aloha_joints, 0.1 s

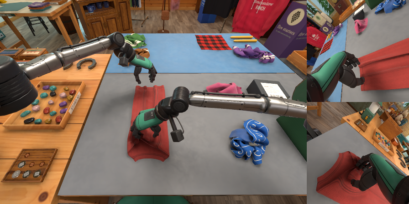R joints 77 40 -94 114 82 -46 -20, 360 26 28, 0 0 -100, -1 100 0, 46, tips 15 16 124, 21 77 125, 4 76 125, -12 74 122, -28 77 110. L joints 88 23 -90 58 113 -56 -50, 617 38 90, 0 0 -100, -26 97 0, 44, tips 15 -17 124, 21 -76 126, 4 -76 126, -12 -77 121, -28 -79 109. Torso joints 250. Base. Head 0 43. Camera 133 0 498, 65 0 -76, 0 -100 0
[1.540, 0.396, -1.569, 1.005, 1.966, -0.982, -0.867, 0.46, 0.015, -0.017, 0.124, 0.021, -0.076, 0.126, 0.004, -0.076, 0.126, -0.012, -0.077, 0.121, -0.028, -0.079, 0.109, 1.350, 0.690, -1.646, 1.983, 1.424, -0.799, -0.354, 0.48, 0.015, 0.016, 0.124, 0.021, 0.077, 0.125, 0.004, 0.076, 0.125, -0.012, 0.074, 0.122, -0.028, 0.077, 0.110, 0.250, 0.000, 0.000, 0.000, -0.001, 0.749]

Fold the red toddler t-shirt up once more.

[1.540, 0.396, -1.569, 1.005, 1.966, -0.982, -0.867, 0.46, 0.015, -0.018, 0.124, 0.021, -0.076, 0.126, 0.004, -0.077, 0.126, -0.013, -0.077, 0.121, -0.028, -0.079, 0.109, 1.349, 0.692, -1.646, 1.985, 1.423, -0.799, -0.354, 0.46, 0.015, 0.017, 0.124, 0.021, 0.077, 0.125, 0.004, 0.077, 0.125, -0.012, 0.076, 0.121, -0.028, 0.078, 0.110, 0.250, 0.000, 0.000, 0.000, -0.002, 0.749]
